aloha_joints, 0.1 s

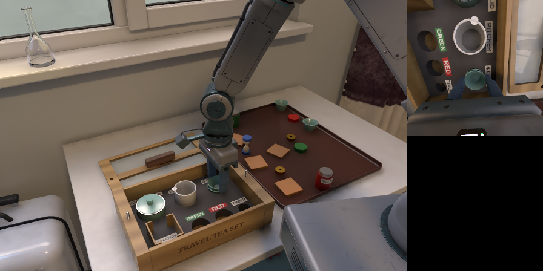R joints -28 42 20 118 -33 25 -35, 369 309 55, 0 0 -100, 94 33 0, 48. Torso joints 532. Base. Camera -236 413 594, 83 -10 -55, -12 -99 -1
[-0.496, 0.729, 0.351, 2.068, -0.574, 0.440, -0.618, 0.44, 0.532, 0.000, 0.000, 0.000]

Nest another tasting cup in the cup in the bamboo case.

[-0.496, 0.729, 0.351, 2.067, -0.574, 0.441, -0.618, 0.55, 0.532, 0.000, 0.000, 0.000]
